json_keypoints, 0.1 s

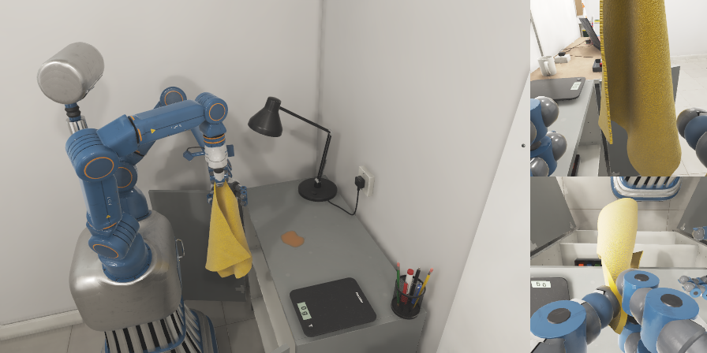R 354 -180 1162, 0 0 -100, 4 100 0, 0, tips 0 -9 117, 15 8 119, -17 7 119. L 391 -26 968, -3 -100 -8, -100 3 0, 82, tips 0 53 116, 15 -51 117, -15 -51 117. Camera 273 -1136 1760, 19 82 -53, 97 -24 -4
{"right": {"points": [354.2, -179.6, 1281.5, 353.9, -189.8, 1161.6, 354.7, -169.8, 1161.5], "thumb": [0.0, -9.2, 116.7], "index": [15.5, 7.6, 119.5], "middle": [-17.1, 7.0, 119.2]}, "left": {"points": [394.6, 94.0, 977.3, 339.8, -23.8, 967.7, 441.3, -27.2, 967.7], "thumb": [0.0, 53.0, 116.1], "index": [15.2, -51.1, 117.4], "middle": [-15.2, -51.1, 117.4]}}

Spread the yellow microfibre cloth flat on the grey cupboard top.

{"right": {"points": [354.1, -179.6, 1281.7, 353.8, -189.8, 1161.7, 354.7, -169.8, 1161.7], "thumb": [0.0, 2.2, 109.0], "index": [14.7, 0.3, 115.7], "middle": [-15.4, 0.3, 115.8]}, "left": {"thumb": [0.0, 53.3, 116.1]}}
